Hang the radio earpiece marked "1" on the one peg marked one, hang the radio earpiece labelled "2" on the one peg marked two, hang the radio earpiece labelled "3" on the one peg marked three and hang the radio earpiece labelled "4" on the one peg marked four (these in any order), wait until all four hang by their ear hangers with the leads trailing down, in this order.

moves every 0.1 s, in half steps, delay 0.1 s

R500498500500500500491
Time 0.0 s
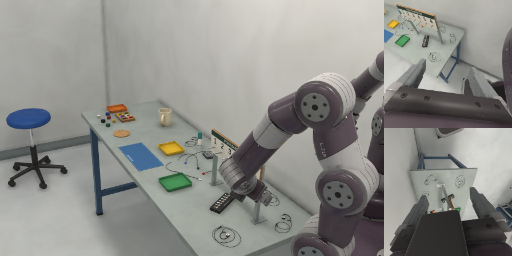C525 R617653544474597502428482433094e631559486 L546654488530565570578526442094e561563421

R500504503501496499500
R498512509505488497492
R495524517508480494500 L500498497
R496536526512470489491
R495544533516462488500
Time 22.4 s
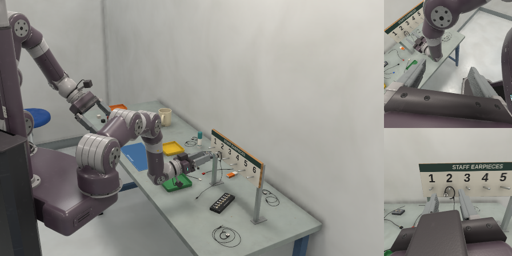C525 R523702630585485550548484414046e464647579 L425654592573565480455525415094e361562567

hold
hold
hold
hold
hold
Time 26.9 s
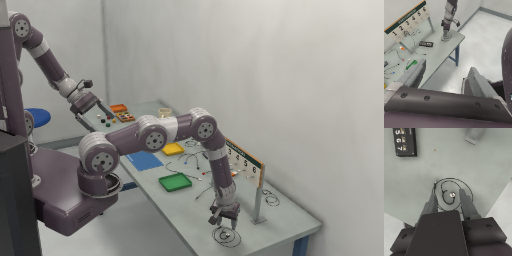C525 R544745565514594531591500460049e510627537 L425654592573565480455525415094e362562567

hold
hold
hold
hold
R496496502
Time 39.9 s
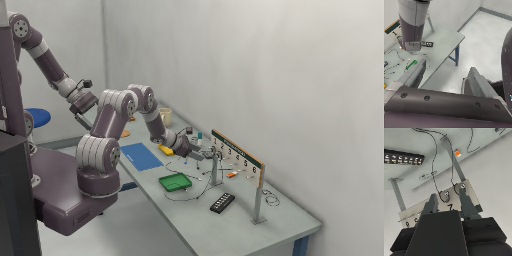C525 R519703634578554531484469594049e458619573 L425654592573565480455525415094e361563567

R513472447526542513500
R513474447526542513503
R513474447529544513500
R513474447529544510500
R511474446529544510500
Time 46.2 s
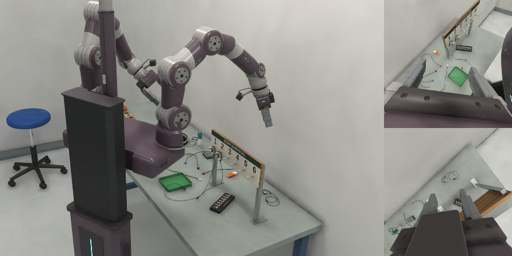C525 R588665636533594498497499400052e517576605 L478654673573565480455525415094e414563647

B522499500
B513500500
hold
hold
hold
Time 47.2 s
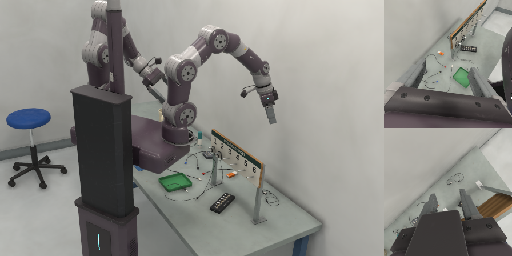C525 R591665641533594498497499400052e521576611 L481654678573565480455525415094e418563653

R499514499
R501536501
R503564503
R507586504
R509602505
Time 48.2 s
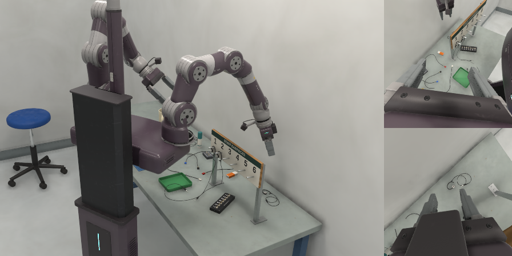C525 R596710644532595498497499400052e540602623 L481654678573565480455525415094e417563652

R509616505
R509614505
R506602505500498497500
R504586504
R503558503
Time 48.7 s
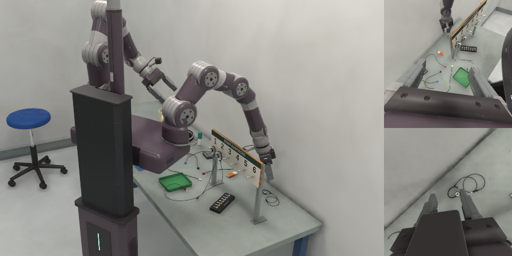C525 R599740645533595497497498400052e546628627 L481654678573565480455525415094e417563652

R501536501
R500516500
hold
hold
hold
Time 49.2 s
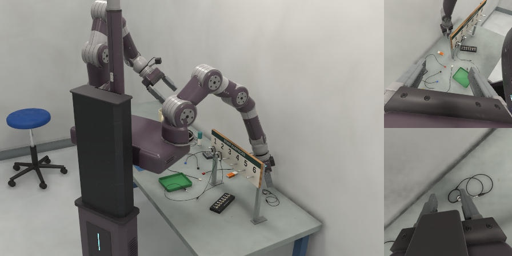C525 R599745646533594498498498400052e546634627 L481654678573565480455525415094e417563652

R495512490501506501500
R492526482501510501500
R492534479500510500500
R490534481500510500500
R494524489
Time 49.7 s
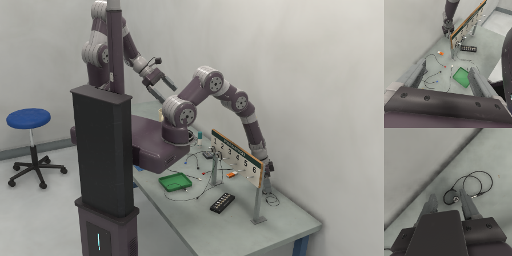C525 R598751642532595496491499400052e546638626 L481654678573565480455525415094e418563652

R497514495
R497508497
R499504499
R499502499
R500504500
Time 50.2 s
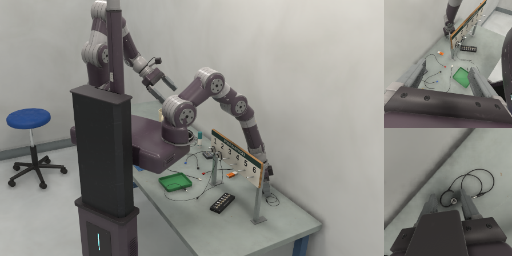C525 R597755641532595496489499401052e546642625 L481654678573565480455525415094e418563652

R500504500500502500500
hold
R500504500499500499484
hold
hold
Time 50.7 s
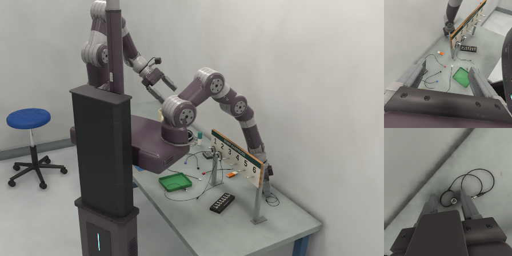C525 R598755642533594496489500401040e546642625 L481654678574565480455526415094e418563653

R498504496499500501493
hold
hold
hold
R498486496
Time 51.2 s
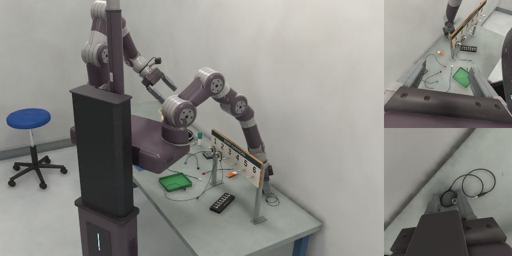C525 R598755642533594496489500401039e546642625 L481654678573565480455525415094e418563653

R498464496
R500432500
R499410499
R499390499
R499380499
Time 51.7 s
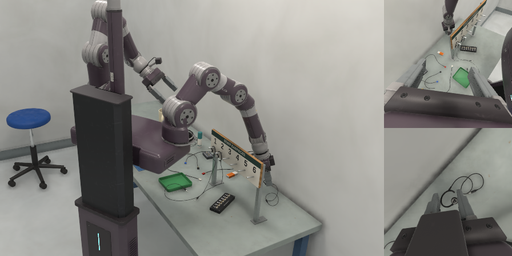C525 R598739641533594496489499401039e545630625 L481654678573565480455525415094e418563652

R499376499
R500376500501502501500
R500376503514512496500
R499374504527524494500
R499374504534528495500
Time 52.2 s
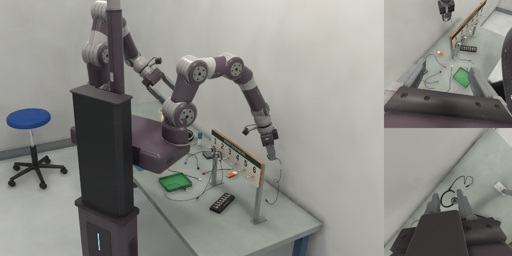C525 R598702642536593503481510402039e536598618 L481654678573565480455525415094e418563653

R502372504537528495500
R503374505534528495500
R503374505531528495500
R504372504529530494500
R503372503526530491500
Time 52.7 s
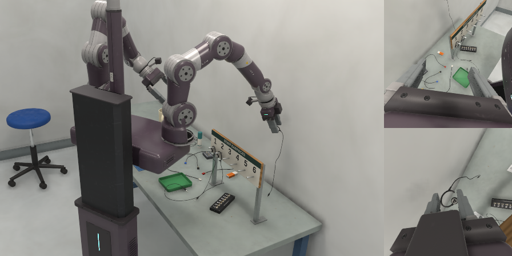C525 R598669643544587521458540419039e522579607 L481654678573565480455525415094e418563653

R503370503526530491500e448444475 Le500502500
R503372503525530493500e453444477 Le500502500
R503374503527530494500
R502372504528528493500
R497372506529526494500
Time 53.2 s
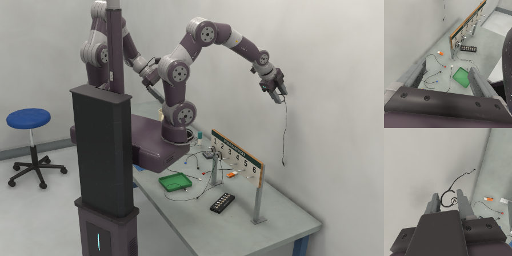C525 R599638644555579527443559443039e510568602 L481654678573565480455525415094e418563653

R492372509531524495500
R483376517534518498500
R472380526537510501500
R457386536538502502500
R445394547539496505500
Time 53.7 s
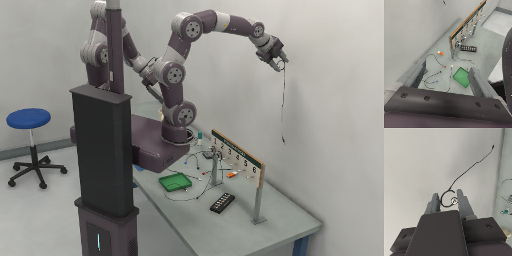C525 R594604648562567540437574474039e498564596 L481654678573565480455525415094e417563652

R431408556539490508500
R416422564540484509500
R403442572539478513500
R398458575538472518500
R406474569532472518500
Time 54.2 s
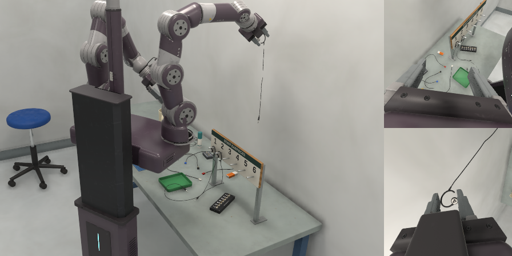C525 R572584665550553568432573493039e487561590 L481654678573565480455525415094e417563652

R421486558528474517500
R443494543519480515500
R463496526510486509500
R481500512504492504500
hold
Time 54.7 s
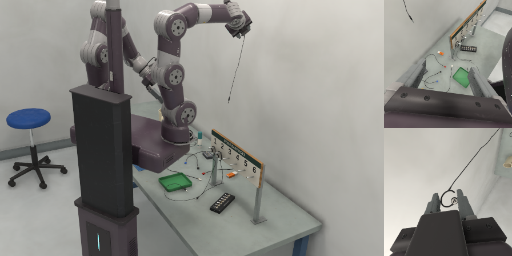C525 R556580677530543585425566493039e484561587 L481654678573565480455525415094e417563652

hold
hold
hold
hold
R500500500
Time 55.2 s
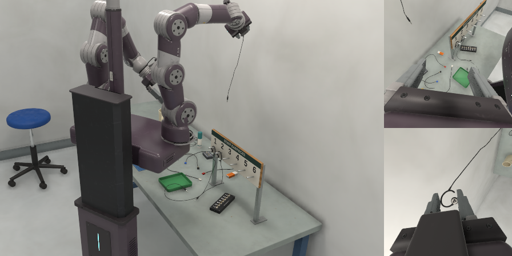C525 R556581677530543585425566493039e484561587 L481654678573565480455525415094e417563652

hold
hold
hold
B500501497
B499504490
